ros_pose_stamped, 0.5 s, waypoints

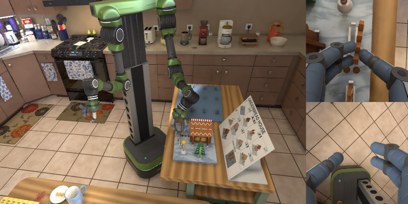R 230 -546 159, -28 -35 -89, -93 -13 34, 39, tips 0 -29 146, 12 27 147, -12 27 147. L 629 -115 78, 38 -32 -87, -71 -70 -5, 2, tips 0 10 145, 12 -9 147, -12 -10 146. Base. Camera 1296 -711 942, -69 43 -57, 56 82 -6
right_pose: {position: {x: 0.2302, y: -0.5457, z: 0.1594}, orientation: {x: 0.750, y: -0.620, z: 0.005, w: 0.231}}
right_gripper: {position: 0.0387}
right_thumb: {thumb_x: 0.0000, thumb_y: -0.0286, thumb_z: 0.1456}
right_index: {index_x: 0.0115, index_y: 0.0273, index_z: 0.1466}
right_middle: {middle_x: -0.0115, middle_y: 0.0271, middle_z: 0.1468}
left_pose: {position: {x: 0.6287, y: -0.1148, z: 0.0777}, orientation: {x: 0.888, y: -0.380, z: 0.247, w: 0.076}}
left_gripper: {position: 0.0025}
left_thumb: {thumb_x: 0.0000, thumb_y: 0.0099, thumb_z: 0.1452}
left_index: {index_x: 0.0115, index_y: -0.0091, index_z: 0.1468}
left_middle: {middle_x: -0.0115, middle_y: -0.0101, middle_z: 0.1461}
base: {forward: 0.0000, left: 0.0000, turn_left: 0.000}

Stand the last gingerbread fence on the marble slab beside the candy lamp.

right_pose: {position: {x: 0.2302, y: -0.5458, z: 0.1594}, orientation: {x: 0.750, y: -0.620, z: 0.004, w: 0.231}}
right_gripper: {position: 0.0388}
right_thumb: {thumb_x: 0.0000, thumb_y: -0.0295, thumb_z: 0.1455}
right_index: {index_x: 0.0115, index_y: 0.0272, index_z: 0.1466}
right_middle: {middle_x: -0.0115, middle_y: 0.0272, middle_z: 0.1468}
left_pose: {position: {x: 0.6410, y: -0.1125, z: 0.0632}, orientation: {x: 0.899, y: -0.352, z: 0.253, w: 0.066}}
left_gripper: {position: 0.0000}
left_thumb: {thumb_x: 0.0000, thumb_y: 0.0020, thumb_z: 0.1418}
left_index: {index_x: 0.0115, index_y: -0.0001, index_z: 0.1428}
left_middle: {middle_x: -0.0115, middle_y: -0.0047, middle_z: 0.1438}
base: {forward: 0.0000, left: -0.0001, turn_left: 0.000}
